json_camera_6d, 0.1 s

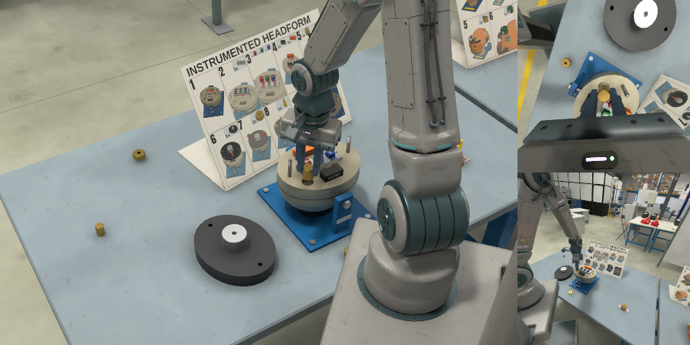R 102 -11 1380, 0 75 66, -92 -26 30, 23. Base. Camera 1079, 1 -75 -66
{"arm": {"position": [0.102, -0.011, 1.380], "rotation": [-0.399, 0.608, -0.687, -0.917, -0.265, 0.299], "gripper": 0.023}, "base": [0.000, 0.000, 0.000]}

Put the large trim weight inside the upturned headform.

{"arm": {"position": [0.101, -0.008, 1.382], "rotation": [-0.400, 0.609, -0.685, -0.916, -0.266, 0.299], "gripper": 0.000}, "base": [0.000, 0.000, 0.000]}
